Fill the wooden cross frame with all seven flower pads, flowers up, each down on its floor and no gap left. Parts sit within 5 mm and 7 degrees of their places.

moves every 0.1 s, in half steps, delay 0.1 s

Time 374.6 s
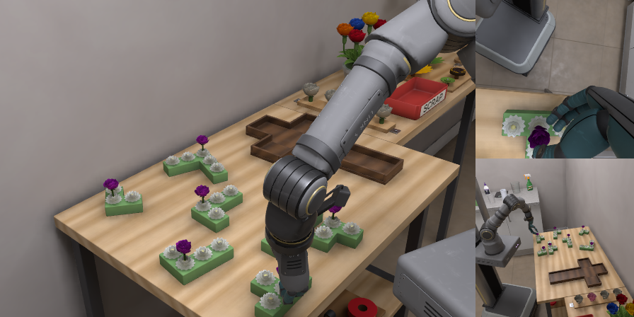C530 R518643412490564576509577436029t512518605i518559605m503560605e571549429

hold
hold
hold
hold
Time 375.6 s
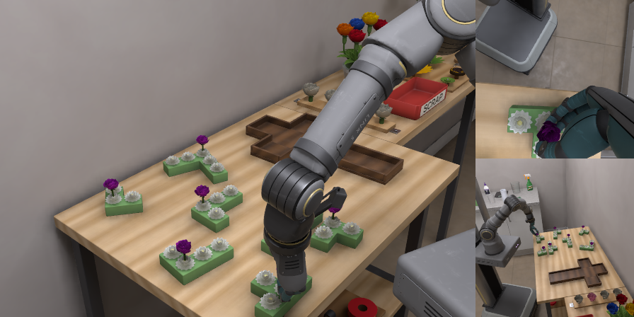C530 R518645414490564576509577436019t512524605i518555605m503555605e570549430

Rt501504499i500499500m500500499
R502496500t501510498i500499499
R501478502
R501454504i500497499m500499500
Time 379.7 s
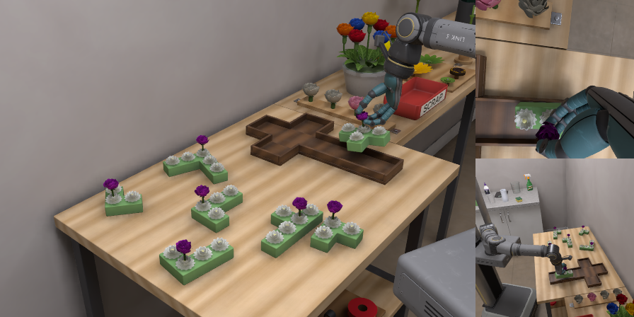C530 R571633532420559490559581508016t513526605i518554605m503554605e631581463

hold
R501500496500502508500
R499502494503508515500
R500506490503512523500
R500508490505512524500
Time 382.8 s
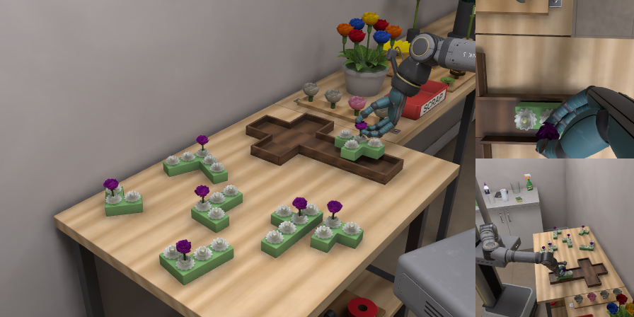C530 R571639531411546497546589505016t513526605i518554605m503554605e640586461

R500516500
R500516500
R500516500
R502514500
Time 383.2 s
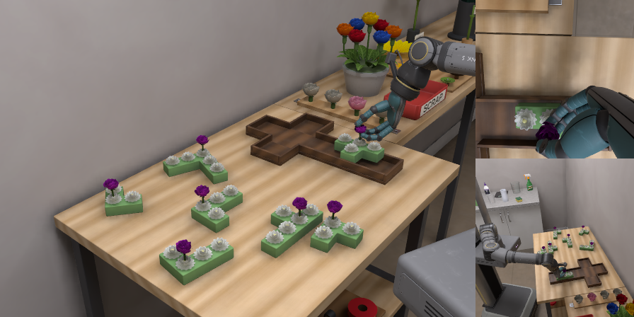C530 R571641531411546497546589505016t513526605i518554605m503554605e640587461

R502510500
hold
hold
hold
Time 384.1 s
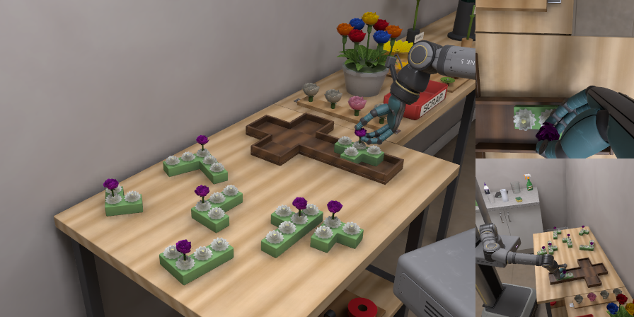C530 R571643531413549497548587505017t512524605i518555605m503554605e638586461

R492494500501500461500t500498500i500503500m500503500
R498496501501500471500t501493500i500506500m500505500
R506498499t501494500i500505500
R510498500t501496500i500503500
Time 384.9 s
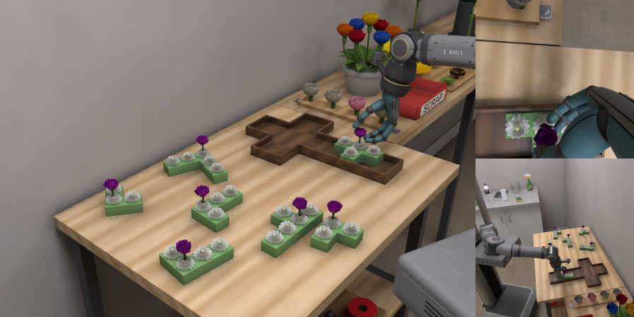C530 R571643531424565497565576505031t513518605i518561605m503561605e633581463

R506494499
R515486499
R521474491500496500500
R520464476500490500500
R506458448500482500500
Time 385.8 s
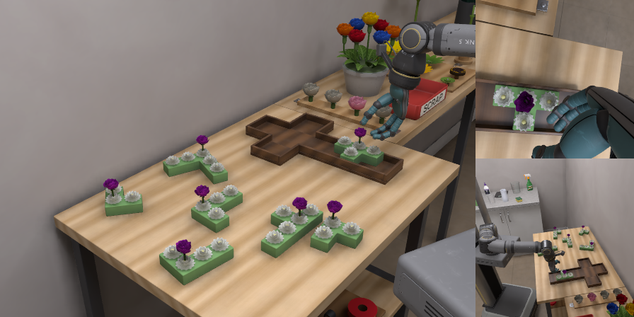C530 R570634514426565483563576517031t513518605i518561605m503561605e642574457

R441496358498454501500e522490485
R439498358498454500500
R439498358498454500500
R440500362496454501500
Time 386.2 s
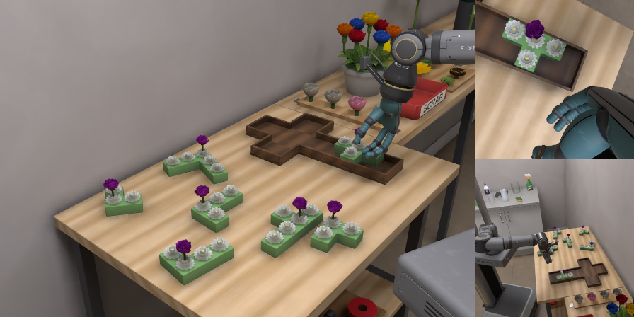C530 R561634491433565465557576532031t513518605i518561605m503561605e645572455

R445500370496456501500
R452500390496462501500
R462498411498470500500
R474498438498480500500
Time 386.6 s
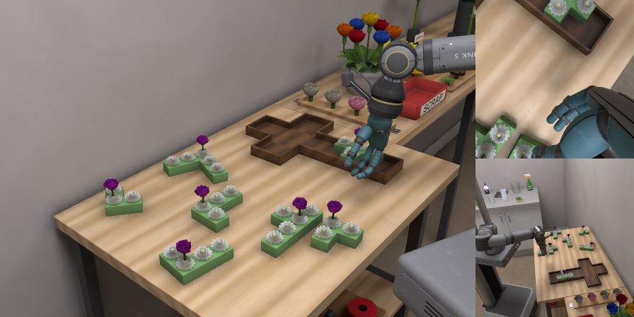C530 R553634472442564450548577542031t513518605i518561605m503561605e642571456

R485498461498486500500
R492500482
hold
hold
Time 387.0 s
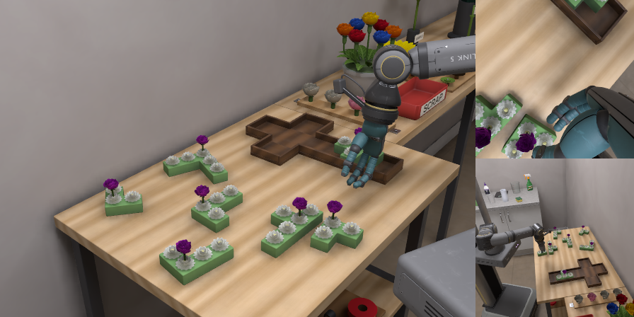C530 R551634466445564446546577545031t513518605i518561605m503561605e641571457

hold
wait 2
R491512494
R483526484
R470542472
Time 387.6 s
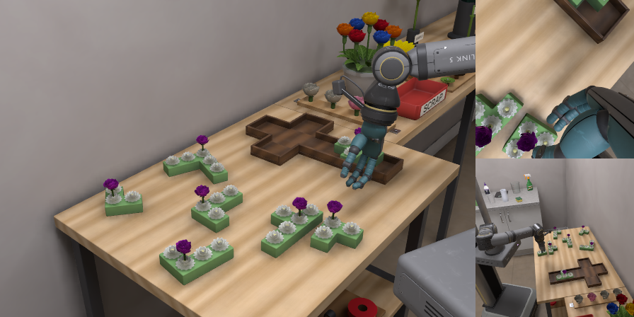C530 R550635465445564446546577545031t513518605i518561605m503561605e640571457

R463550464
R463548464
R470538470
R482522481
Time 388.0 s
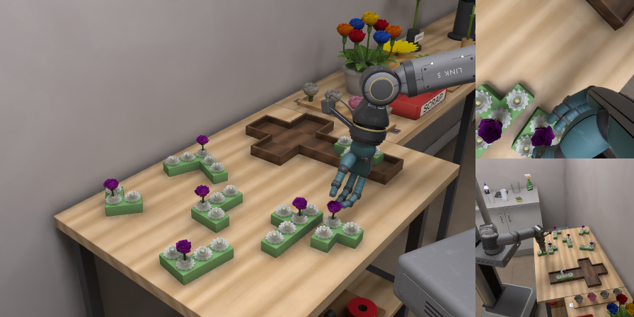C530 R544643460445564446546577545031t513518605i518561605m503561605e635573460

R492510492
hold
hold
hold
hold
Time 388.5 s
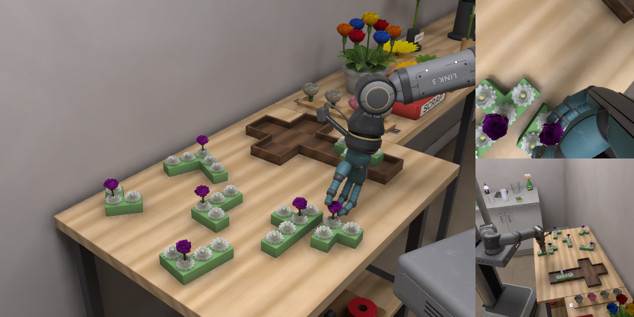C530 R543644459445564446546577545031t513518605i518561605m503561605e634573461

hold
R501500502t500506500i500496500m500495500
hold
Rt500506500i500496500m500495500
Rt500505500i500496500m500495500
Rt500504500i500496500m500495500
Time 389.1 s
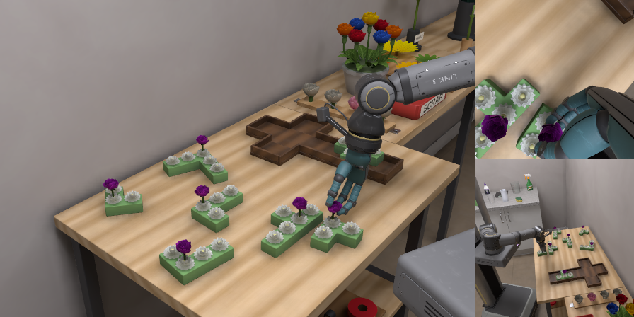C530 R543644459445564446546577545020t513524605i518557605m503556605e634573461

Rt500499500i500496500m501500500
Rt500502499i499500500m500499499
R500496500t500507498i500499499m500498499
R500480500t501510497i500498499m500497499
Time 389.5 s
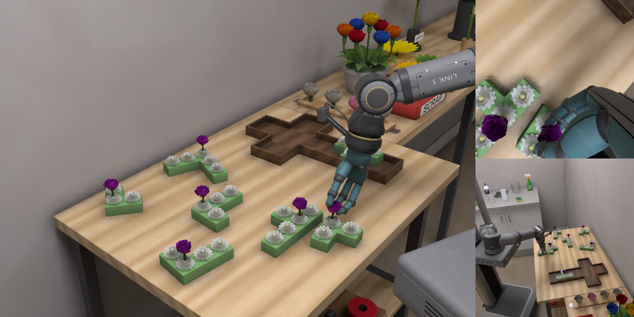C530 R543644459445564446546577545019t513524605i518555605m503555605e634573461

R500458500500502500500i500497499
R503422503500508500500t500507498i500496499m500496499e516476485
R507394506500516500500t500505499
R515382514500532500500
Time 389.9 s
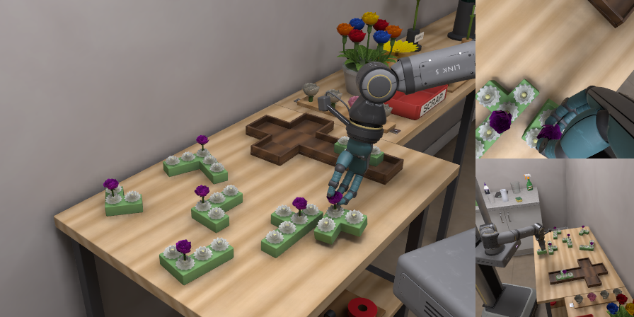C530 R544634460443564448547577543016t513526604i518555605m503555605e636570459

R523390522500548502500
R530414530500566502500
R534442537498576501500
R536468539498584501500
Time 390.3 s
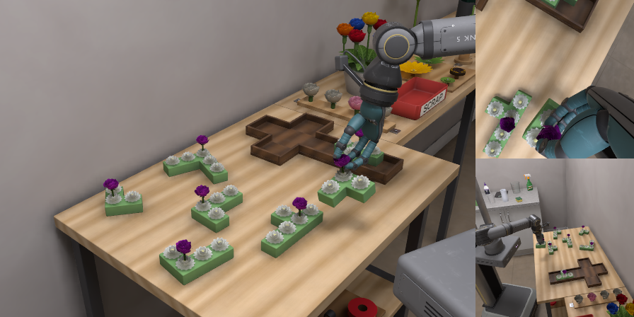C530 R547619464429564469558577526016t513526604i518554605m503554605e642562452

R533486541498586501500
R534496539500588502500
R534500539500588500500
R534500539500588500500
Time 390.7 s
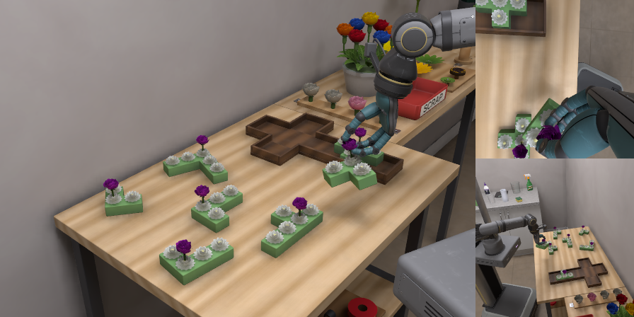C530 R553617472422563505563578496016t513526604i518554605m503554605e646555445

R531500540500588500500
R529500540500588502500
R529500542500588502500
R527500541502588500500
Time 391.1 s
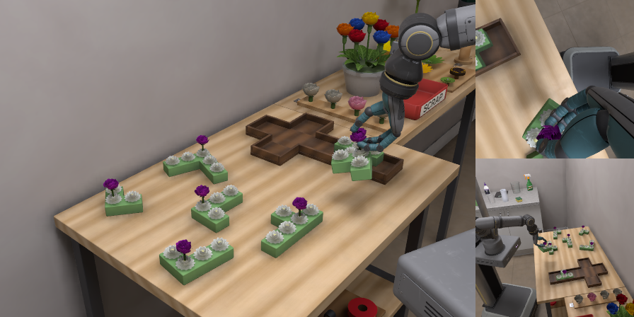C530 R558618480433562541553578467016t513526604i518554605m503554605e644547439

R527500543502588500500
R527500543502588500500
R524500545502588500500
R524500547502588500500
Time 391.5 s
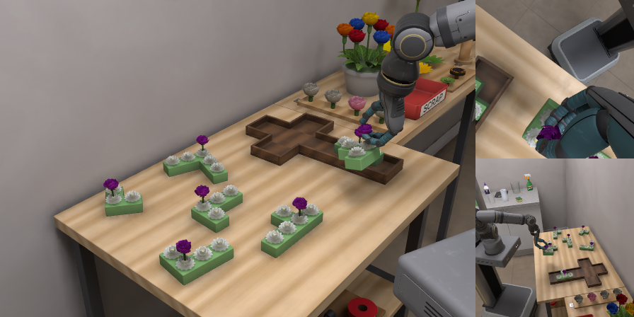C530 R563618487460562568531579446016t513526604i518554605m503554605e636540435

R523498549502588500500
R523498549502588500500
R524498547502588500500
R526498547502588500500
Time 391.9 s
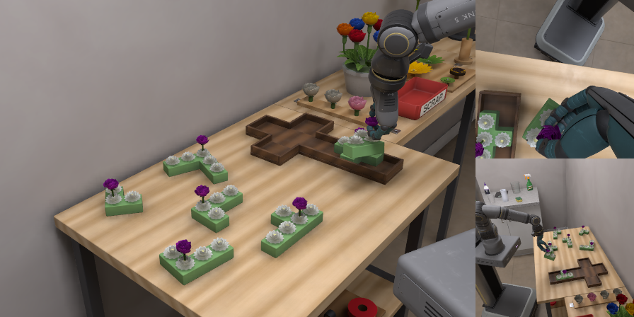C530 R568618495497561579502579439016t513526604i518554605m503554605e626537436

R526500547502588500500
R525506549502588500500e463524545
R525516549500588498500
R523536549500582498500
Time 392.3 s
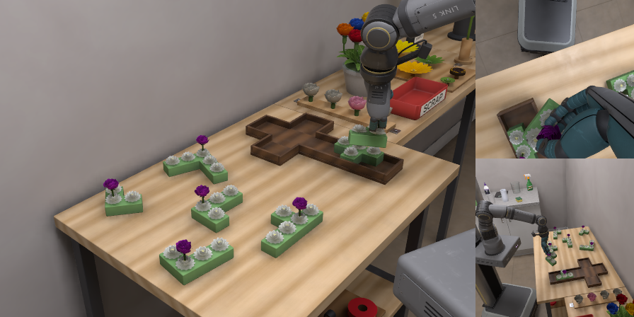C530 R573618503535561571473579446016t513526604i518554605m503554605e619540442

R522556546500576498500
R518566537502562499500
R516566528502548499500
R510552519502530499500
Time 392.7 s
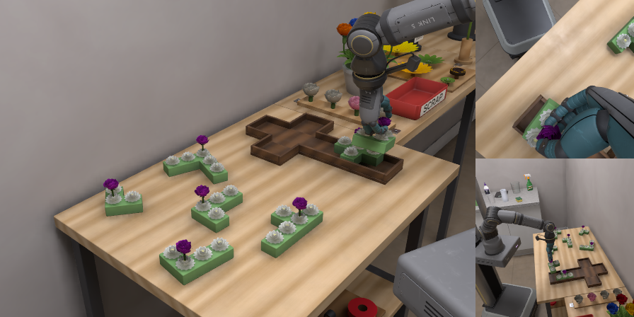C530 R577628509559560554456580460016t513526604i518554605m503554605e614548451

R505536512500516500500
R503520505
hold
hold
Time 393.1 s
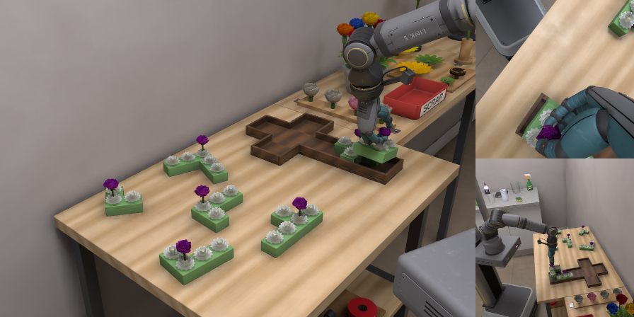C530 R578632510563560549453580463016t513526604i518554605m503554605e613550453

hold
hold
R502500500505500495500t499505499
R501502502509500488500
R501504502514500483500
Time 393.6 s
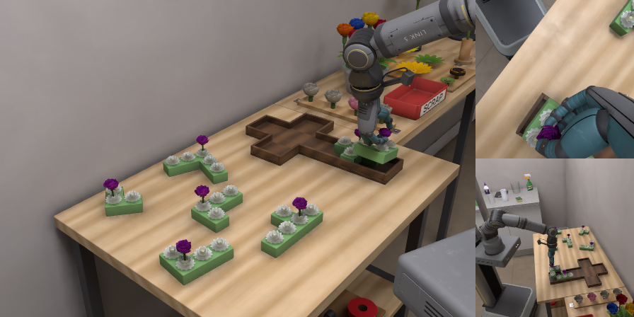C530 R578633510564558550455582464016t513526604i518554605m503554605e612550453

R500506502515498481500
R502508500512498486500
R500508500508498492500
hold
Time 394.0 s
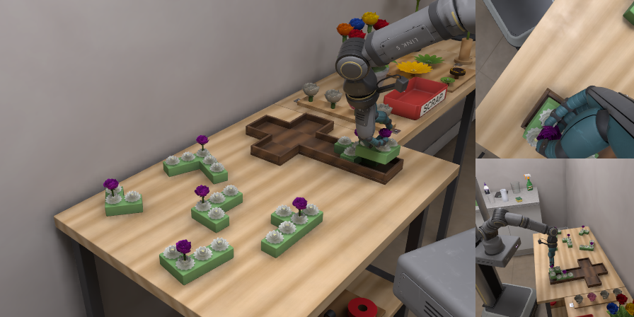C530 R579634510568548555462588470016t512526604i518554605m503554605e608550453

hold
R500500500500500498500
hold
hold
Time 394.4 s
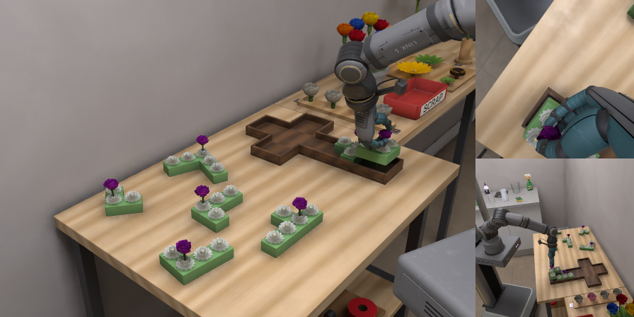C530 R578634510569547555463588471016t512526604i518554605m503554605e608551453

hold
R501502502502502500500
R501506502504502501500
R501514502506502501500
R502520500
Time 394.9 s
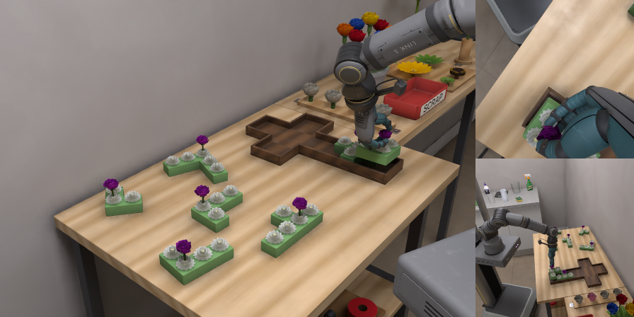C530 R578634511569546555463589472016t512526604i518554605m503554605e608551453

R502522500
R500524500
R500526500
R500528500
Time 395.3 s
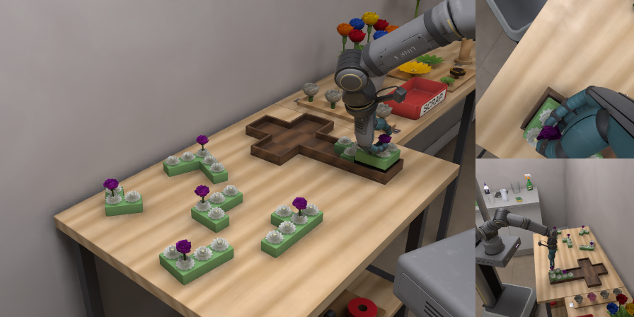C530 R579638511569546556463589474016t512526604i518554605m503554605e607552454

R502524500
R502520500
hold
R500508498
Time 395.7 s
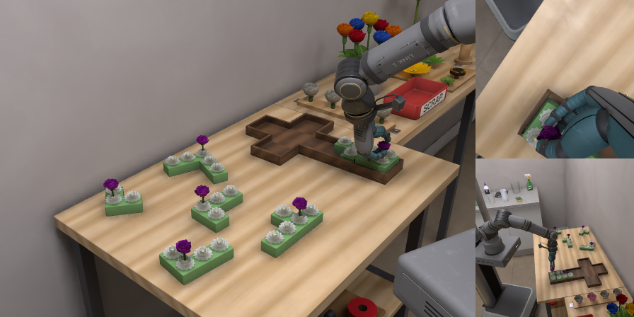C530 R579642511569546556463589474016t512526604i518554605m503554605e606554455

hold
R502502500
Rt501506499
hold
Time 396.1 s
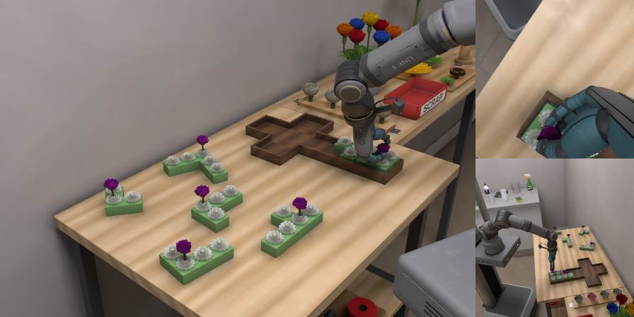C530 R578643510569546556463589474016t513525604i518554605m503554605e606554455

Rt500503499i500499500m500498499
R501500502t499500500i500501500m500501500
Rt500499500
R500500500t500498500i500502500m500502500
Rt500498500i500502500m500502500
R500498500t500497500i500503500m500503500
Rt500495500i500505500m500505500
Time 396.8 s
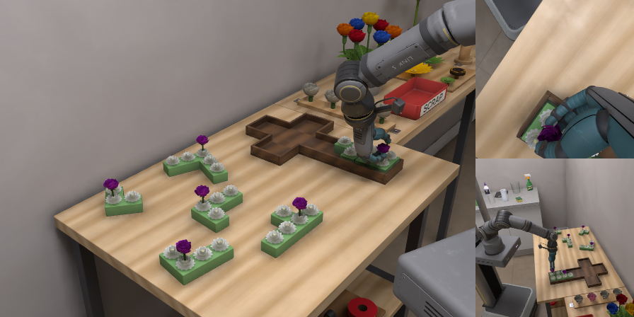C530 R579643510569546556463589474020t512523605i518556605m503556605e606554455

Rt500495500
Ri500503501
R500500500
R493498494
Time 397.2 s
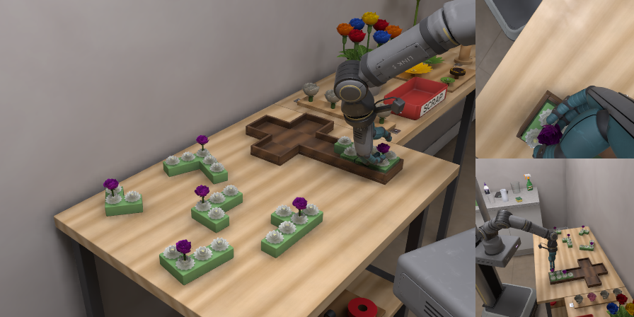C530 R579642510569546556463589473030t512518605i518561605m503561605e606554455

R483492486
R464478469500498500500
R445462454500496502500
R422442432497492503500m501500500e481472475
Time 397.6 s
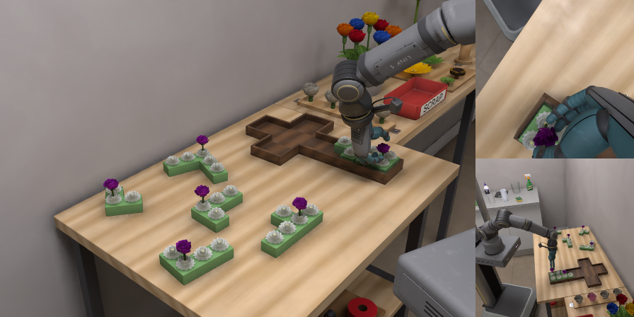C530 R575641508569546556463589473030t512518605i518561606m503561605e604552454

R403428415495488505500
R386442399492484506500
R379464389490482508500
R374484383490480508500
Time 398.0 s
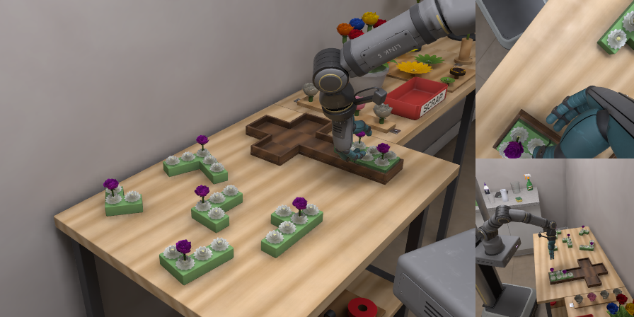C530 R559631494564549559462587468030t512518605i518561606m504561605e599548449

R372494383490478508500
R372498383490478508500
R370498382490478508500e426528491
R372498383488478507500
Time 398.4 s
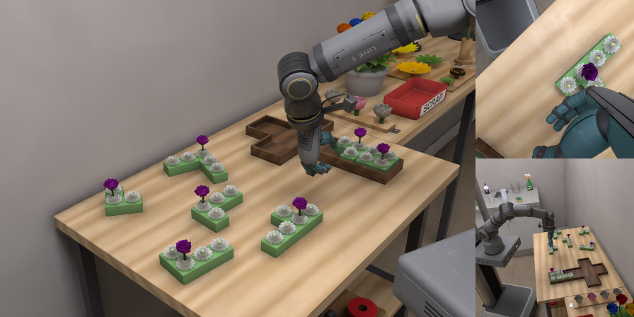C530 R538630475554555564463584459030t512518605i518561606m504561605e589550447

R372498383488478505500
R377498386488478505500
R382498392490480506500
R401498408490482506500
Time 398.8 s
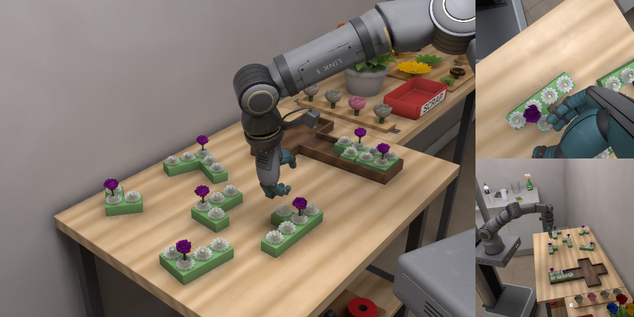C530 R517630457545560566466580450030t512518605i518561606m504561605e575556443

R421498426493486504500
R446498450495490503500
R466498469
hold
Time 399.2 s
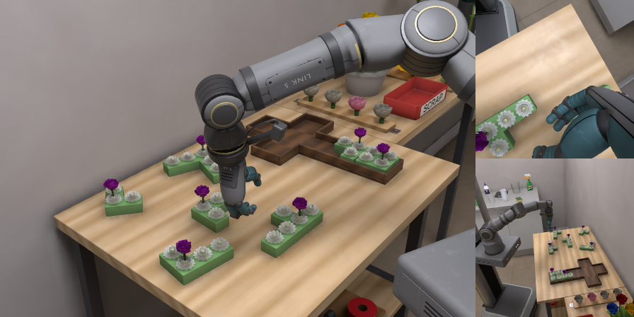C530 R504630445538564567468577444030t512518605i518561606m504561605e567561438

hold
hold
hold
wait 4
B502500504
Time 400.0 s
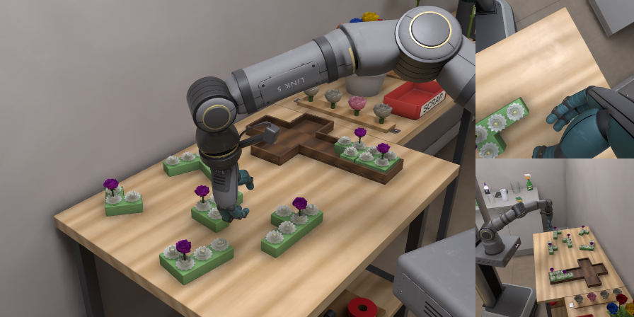C530 R502630444538564567469577444030t512518605i518561606m504561605e566561438

B508500516
R501500502 B516500532
B524500548
B530500560
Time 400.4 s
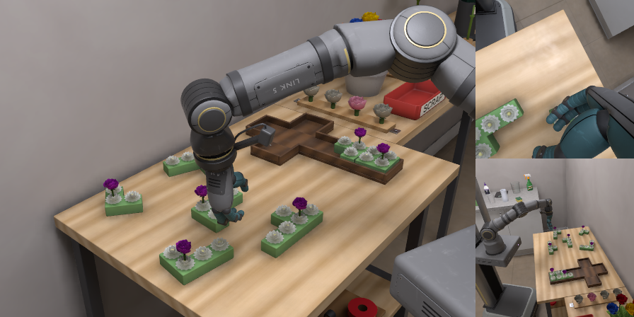C530 R497630440533564569472577442030t512518605i518561606m504561605e559561438

B534500568
B536500571
B535500568
B531500561
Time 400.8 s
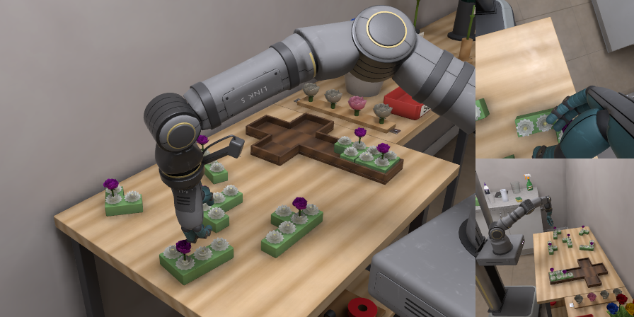C530 R483630428519564574484577438030t512518605i518561606m504561605e544561438

B524500549
B516500534
B508500517
hold
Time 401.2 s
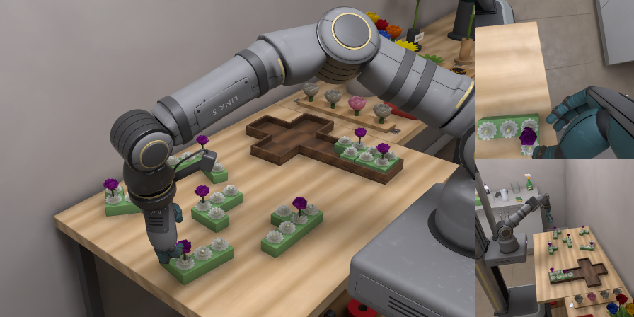C530 R474630419510564576492577436030t512518605i518561606m504561605e535561437

hold
hold
hold
R502506504
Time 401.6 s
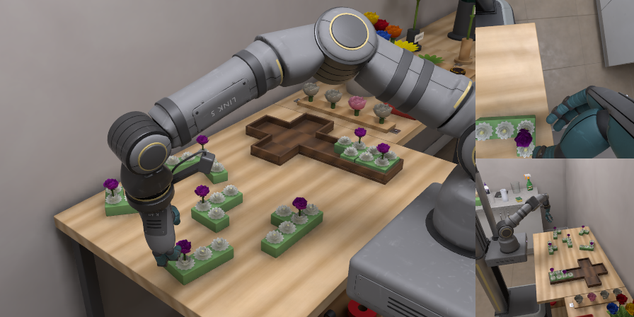C530 R474630419510564576492577436030t512518605i518561606m504561605e536561437

R503516507
R504532518
R506546529
R509556543
